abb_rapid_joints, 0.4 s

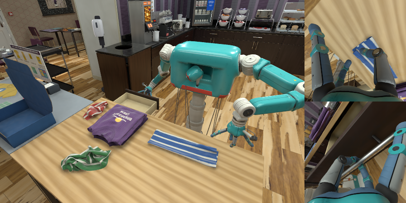R joints -38 22 42 28 -41 91 -140, -60 -570 720, 95 -2 -30, -30 2 -95, 0, tips 0 0 119, 97 0 107, 0 9 122, -90 0 114. L joints 61 67 -65 111 -97 84 68, 422 293 959, 0 0 -100, 98 19 0, 33, tips 0 23 123, 91 0 113, 0 -23 123, -96 0 108. Torso joints 508. Base. Camera 1112 249 1590, -71 -44 -55, -51 86 -2
T_ROB_R: MoveAbsJ [-38.0,21.7,42.2,28.1,-40.7,90.7,-139.8], vmax, fine, tool0;
T_ROB_R: g_MoveTo 0.0;
T_ROB_R: Set_thumb [0.0,0.4,119.1];
T_ROB_R: Set_index [97.3,0.0,107.2];
T_ROB_R: Set_middle [0.0,8.6,122.3];
T_ROB_R: Set_ring [-90.1,0.0,113.5];
T_ROB_L: MoveAbsJ [61.3,66.5,-64.9,111.3,-97.1,83.9,68.0], vmax, fine, tool0;
T_ROB_L: g_MoveTo 32.6;
T_ROB_L: Set_thumb [0.0,23.1,123.1];
T_ROB_L: Set_index [91.0,0.0,113.0];
T_ROB_L: Set_middle [0.0,-22.9,123.4];
T_ROB_L: Set_ring [-96.0,0.0,108.3];
Set_torso [508.3];
Set_base [0.0,0.0,0.0];

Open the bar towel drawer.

T_ROB_R: MoveAbsJ [-37.8,21.9,42.2,27.6,-40.7,90.9,-140.0], vmax, fine, tool0;
T_ROB_R: Set_thumb [0.0,14.4,107.5];
T_ROB_R: Set_index [91.9,0.0,111.9];
T_ROB_R: Set_middle [0.0,-21.6,96.7];
T_ROB_R: Set_ring [-85.2,0.0,117.0];
T_ROB_L: MoveAbsJ [61.3,66.5,-64.9,111.4,-97.1,84.0,68.1], vmax, fine, tool0;
T_ROB_L: g_MoveTo 32.1;
T_ROB_L: Set_thumb [0.0,22.9,123.1];
T_ROB_L: Set_index [94.7,0.0,109.5];
T_ROB_L: Set_middle [0.0,-22.9,122.9];
T_ROB_L: Set_ring [-95.9,0.0,108.5];
